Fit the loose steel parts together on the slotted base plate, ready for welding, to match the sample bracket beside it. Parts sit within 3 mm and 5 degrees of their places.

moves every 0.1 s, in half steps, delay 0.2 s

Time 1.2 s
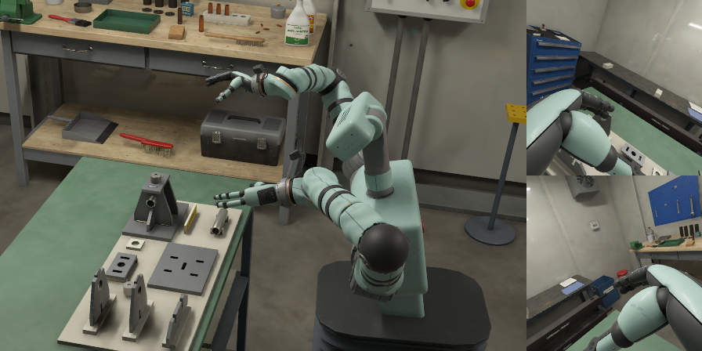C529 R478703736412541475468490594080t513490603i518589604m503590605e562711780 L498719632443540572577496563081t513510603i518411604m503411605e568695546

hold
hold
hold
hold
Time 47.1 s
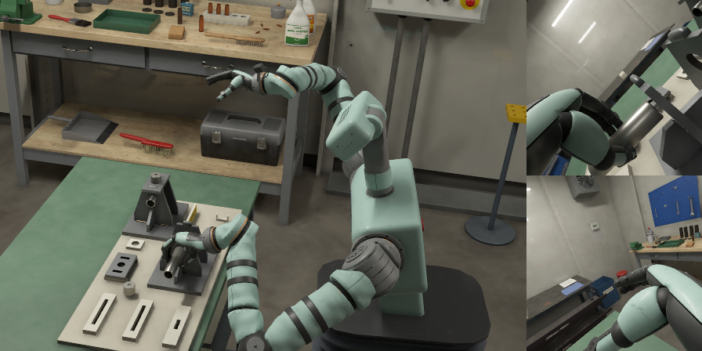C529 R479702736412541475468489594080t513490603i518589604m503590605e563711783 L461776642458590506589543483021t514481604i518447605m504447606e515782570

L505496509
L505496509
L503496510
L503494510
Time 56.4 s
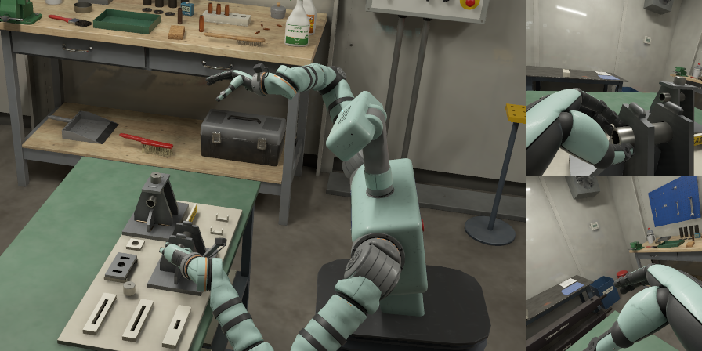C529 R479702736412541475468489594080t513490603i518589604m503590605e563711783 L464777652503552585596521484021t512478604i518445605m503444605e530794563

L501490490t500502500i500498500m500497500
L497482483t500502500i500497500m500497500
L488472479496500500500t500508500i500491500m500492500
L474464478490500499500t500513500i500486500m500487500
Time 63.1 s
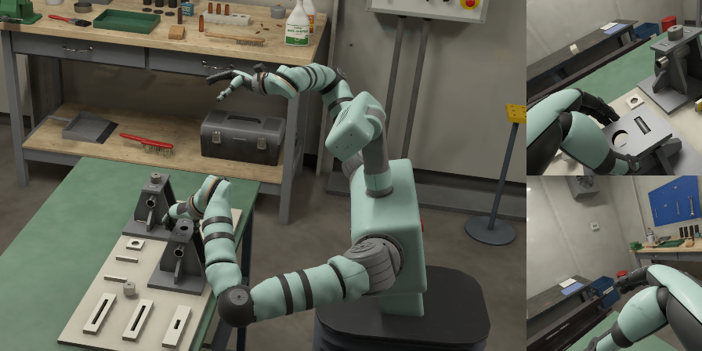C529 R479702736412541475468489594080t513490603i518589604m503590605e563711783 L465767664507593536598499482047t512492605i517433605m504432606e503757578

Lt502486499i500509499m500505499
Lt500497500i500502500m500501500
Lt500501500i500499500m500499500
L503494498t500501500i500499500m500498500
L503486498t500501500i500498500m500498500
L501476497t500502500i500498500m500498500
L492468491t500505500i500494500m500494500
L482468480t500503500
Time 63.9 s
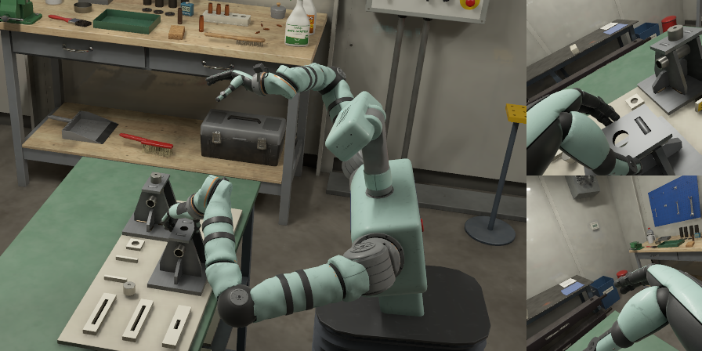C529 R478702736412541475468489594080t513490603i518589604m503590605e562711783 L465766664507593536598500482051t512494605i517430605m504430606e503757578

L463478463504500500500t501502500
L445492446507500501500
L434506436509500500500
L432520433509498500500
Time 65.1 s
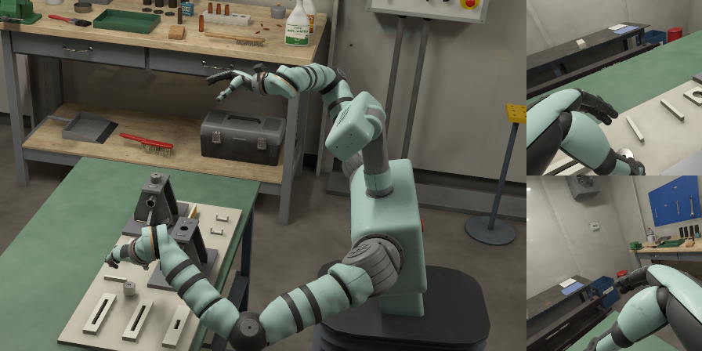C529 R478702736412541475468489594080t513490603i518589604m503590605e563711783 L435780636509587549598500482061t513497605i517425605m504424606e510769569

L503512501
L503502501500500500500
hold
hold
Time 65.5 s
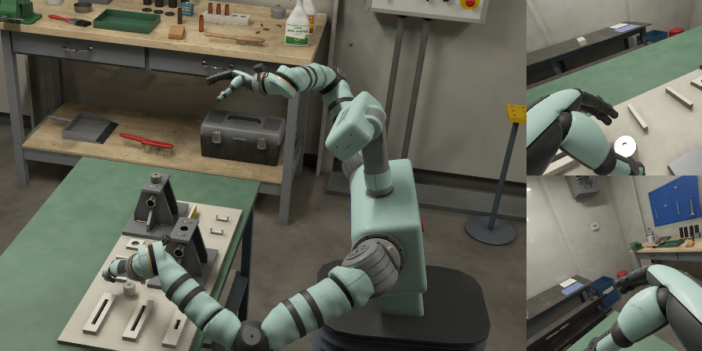C529 R479702736412541475468489594080t513490603i518589604m503590605e563711783 L434788635508586550599500483061t513497605i517425605m504424606e512774569

L502506499t500496500i500504500m500505500e501512511
L502518499
L503522501502500499500i500504500m500505500
L503522501t500497500i500504500m500505500
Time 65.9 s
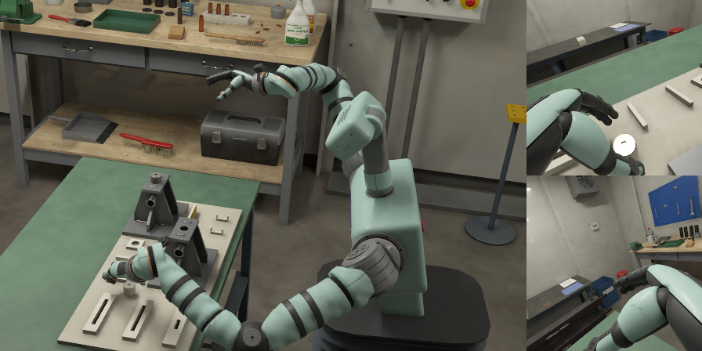C529 R479702736412541475468489594080t513490603i518589604m503590605e563711783 L434789635509586550599500483057t513496605i517426606m504426606e512775570

L502512499t500497500i500504500m500505500
Lt500497500i500505500m500506500
Lt500496500i500505500m500506500
Li500505500m500506500
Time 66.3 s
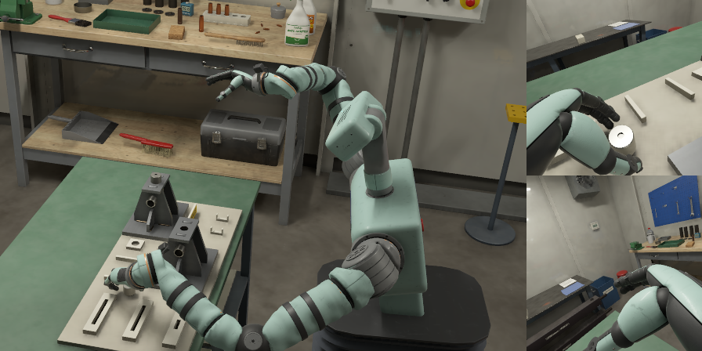C529 R478702736412541475468489594080t513490603i518589604m503590605e563711783 L434794635509586551599500483048t513492605i517431605m504432606e513777571

Lt500496500i500505500m500506500
Lt500496500i500505500m500506500
Lt500496500i500506500m500506500
Lt500495500i500506500m500506500
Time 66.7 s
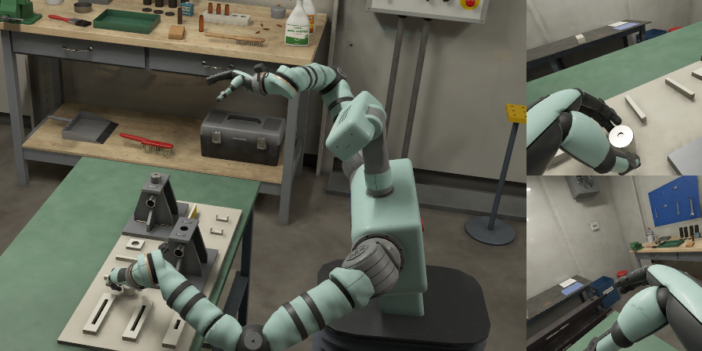C529 R479702736412541475468489594080t513490603i518589604m503590605e563711783 L434794635509586551599500483037t513488605i517438606m504440606e513777571

Lt500495500i500506500m500506500
Lt500494500i500506500m500501500
Lt500499500m500499499
Lt500493498i500504498m500504498
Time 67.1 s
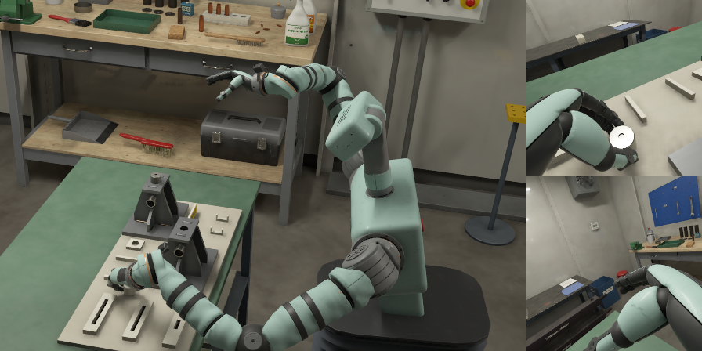C529 R478702736412541475468489594080t513490603i518589604m503590605e563711783 L434793635509586551599500483026t513484605i517444606m504445606e513777571

Lt501488497i500507497m500507497
Lt501487497m500506498
Lt501488498m500505499
hold
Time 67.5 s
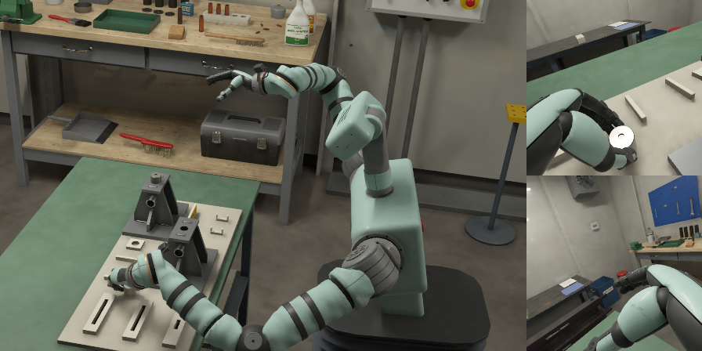C529 R479702736412541475468489594080t513490603i518589604m503590605e563711783 L434794635509586551599500483025t513483604i518445605m503446605e513777571

hold
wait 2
L503494501
L503484501
L503470501
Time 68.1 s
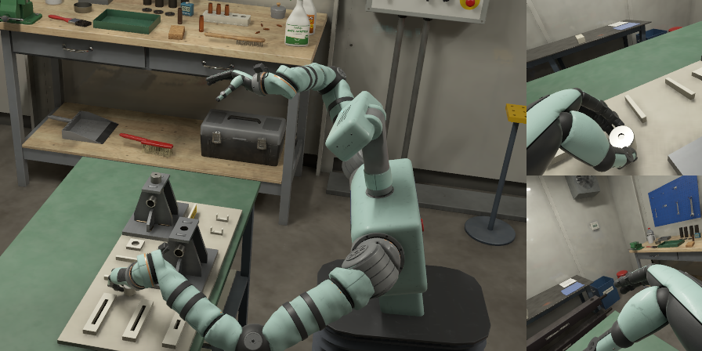C529 R479702736412541475468489594080t513490603i518589604m503590605e563711783 L434793635509586551599500483024t513482605i518445605m503446606e513777571

L505444502
L509420504
L519404513t501487497i499507498
L529400523t501486497i499508498m501506498
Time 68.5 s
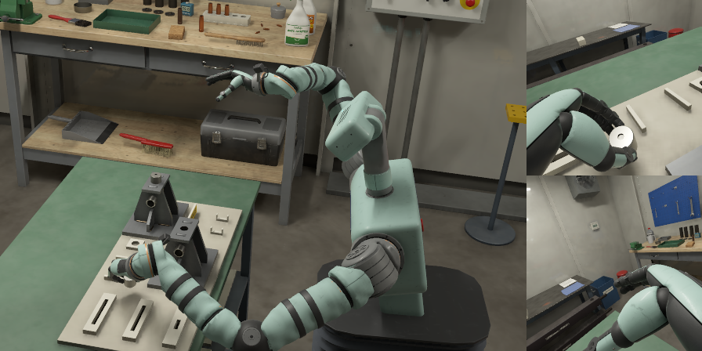C529 R478702736412541475468489594080t513490603i518589604m503590605e563711783 L434785636509586551599500483024t513482605i518445605m503446606e512774570

L542406534t501484496i500509497m501506497
L555416545
L564430553
L571446561
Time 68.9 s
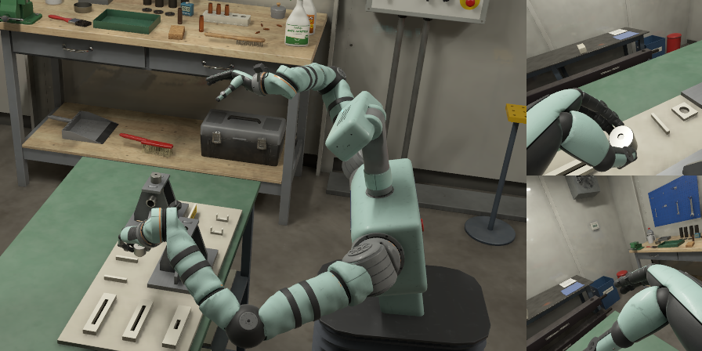C529 R479702736412541475468489594080t513490603i518589604m503590605e563711783 L441765642509586551599500483024t513482604i518446605m504446605e508764570

L575466563
L572484563
L562500552
L547510538
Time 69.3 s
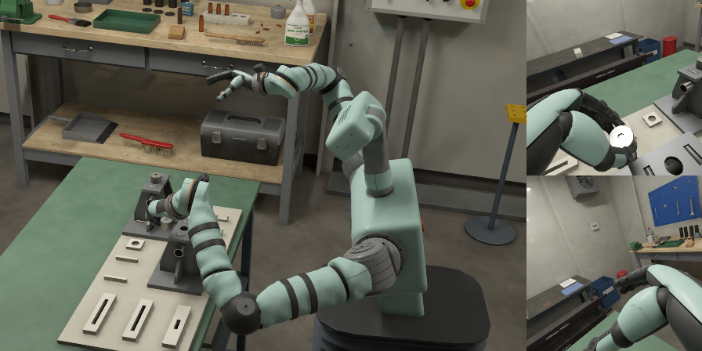C529 R479702736412541475468489594080t513490603i518589604m503590605e563711783 L456756655508586551599500483023t513482604i518446605m504446605e506757571

L529514523
L515512510
hold
hold
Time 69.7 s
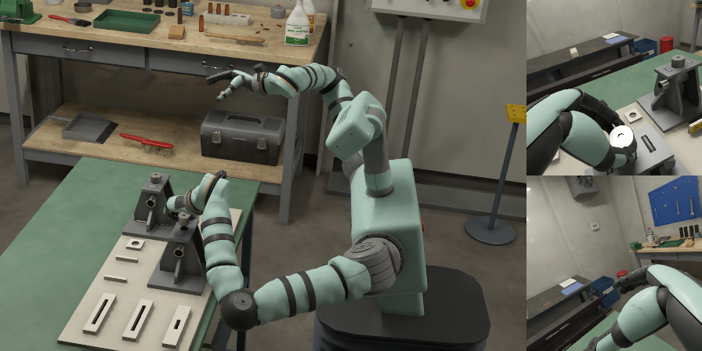C529 R479702736412541475468489594080t513490603i518589604m503590605e563711783 L465758663509586551599500483023t513482604i518446605m504446605e505756574

L503496498
hold
L502498499
L500500500496500500500
L500502500491500500500
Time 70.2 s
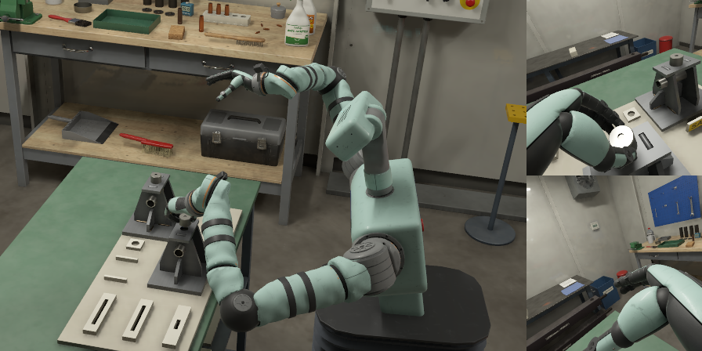C529 R479702736412541475468489594080t513490603i518589604m503590605e563711783 L465759663509586551599500483023t513482604i518446605m504446605e505757574

L501504502491500500500e494500515
L503506501494500501500
L502506499496500500500
L501506497
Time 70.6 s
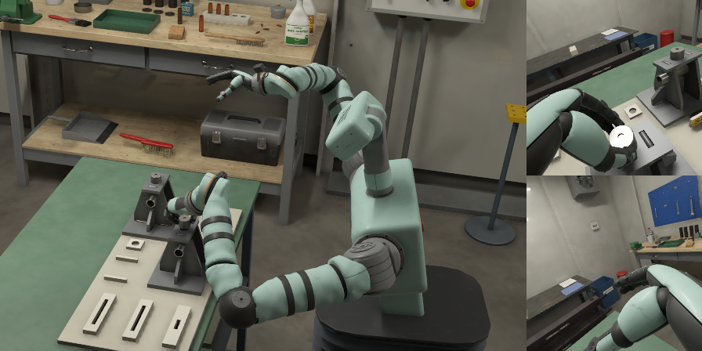C529 R479702736412541475468489594080t513490603i518589604m503590605e563711783 L465761664509588546599499483023t513482604i518446605m504446605e504756576

L502506499
L503504498
hold
hold
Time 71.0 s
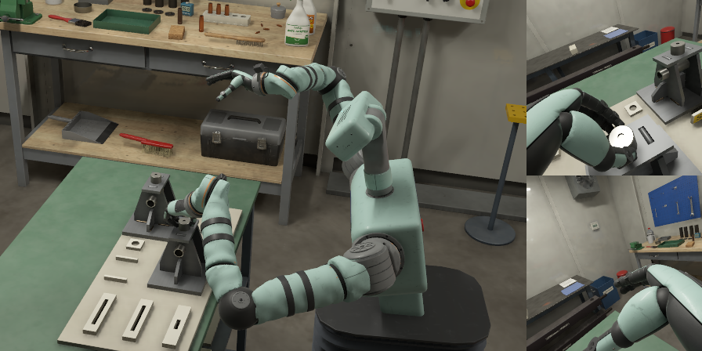C529 R479702736412541475468489594080t513490603i518589604m503590605e563711783 L464763664509589545599499483023t513482604i518446605m504446605e504757576

L502498499t501488497i499507498m500505498
Lt500496500i500502500m500502500
Lt500501500i500499500m500499500
L502496499t500501500i500499500m500498500
L502486499t500501500i500498500m500498500
L504472495t500502500i500498500m500497500
L510456485t500505500i500493500m500493500
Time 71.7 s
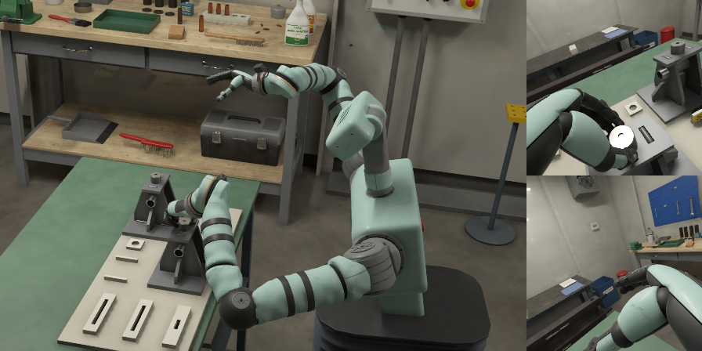C529 R479702736412541475468489594080t513490603i518589604m503590605e563711783 L465763664509589545599499483027t513484605i518444605m504445605e504757576

L517444470t500507500i500490500m500489500
L530442444t500503500
L541444422i499495500
L547450412
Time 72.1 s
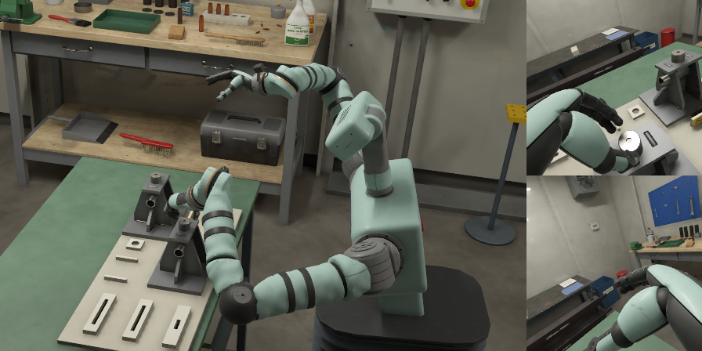C529 R478702736412541475468489594080t513490603i518589604m503590605e563711783 L466755660509589545599499483038t513488605i518438605m504438605e504752574

L547456412e545480429
L542464416
L538470426t499500500
L528478448
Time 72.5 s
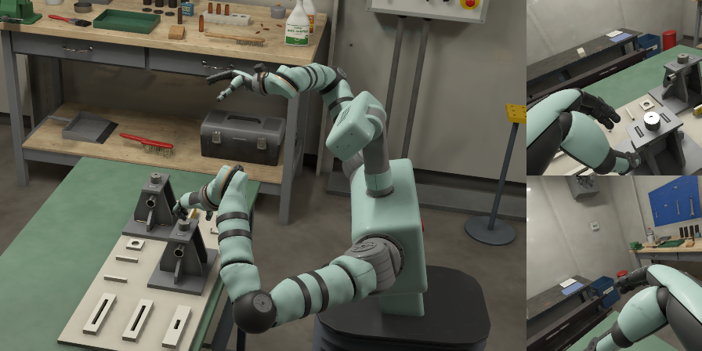C529 R479702736412541475468489594080t513490603i518589604m503590605e563711783 L475744643508589545599500483044t513489605i518433605m504432605e513745558

L519486469
L510492485
L504496495
hold
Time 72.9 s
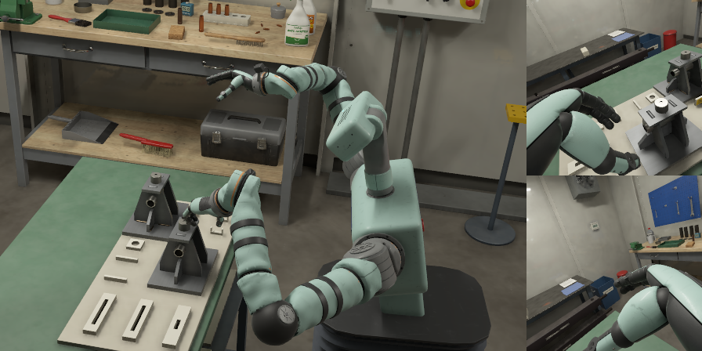C529 R479702736412541475468489594080t513490603i518589604m503590605e563711783 L481740631508589545599499483044t513489605i517433605m504432605e522741548

hold
hold
hold
hold
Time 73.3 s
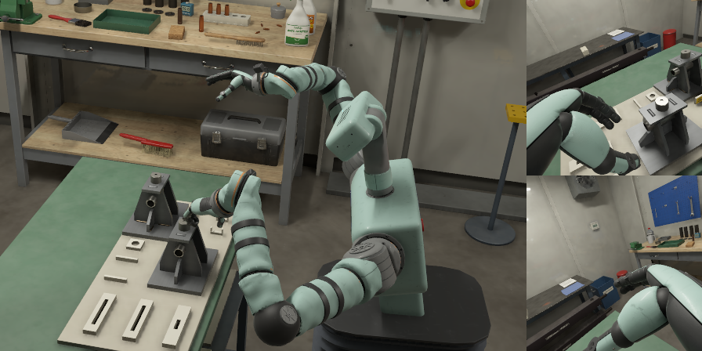C529 R478702736412541475468489594080t513490603i518589604m503590605e562711783 L482740630509589545599499483044t512489605i517433605m504432605e522741547

hold
hold
hold
hold
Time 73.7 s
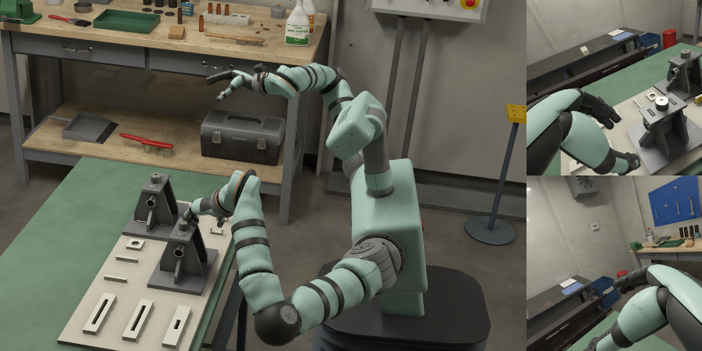C529 R479702736412541475468489594080t513490603i518589604m503590605e562711783 L482740630509589545599499483044t512489605i517433605m504432605e522741547

hold
hold
hold
hold
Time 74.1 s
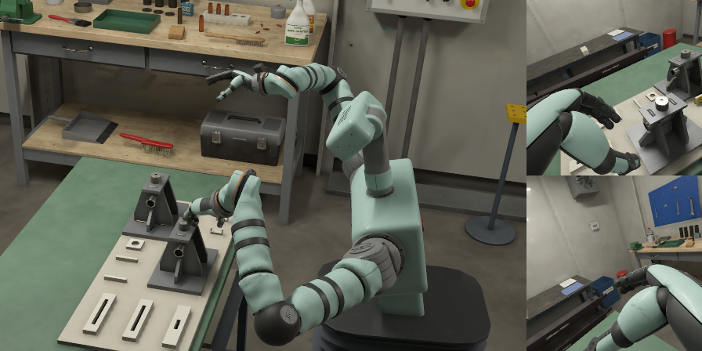C529 R479702736412541475468489594080t513490603i518589604m503590605e562711783 L482740630509589545599499483044t512489605i517433605m504432605e522741547

done
